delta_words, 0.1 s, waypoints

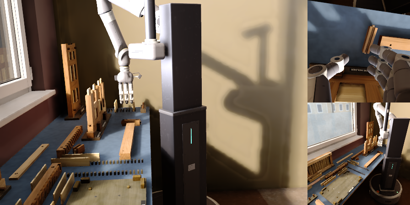R -184 371 1868, 1 100 -3, 9 -3 -100, 48, tips 0 -36 176, 30 34 178, 0 35 178, -30 35 179. Base. Camera 529, -1 21 98, 100 4 0

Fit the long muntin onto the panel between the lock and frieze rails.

R right 20 down 55 near 40 cw 9t500500500i500500500m500500500r500500500 B500500500
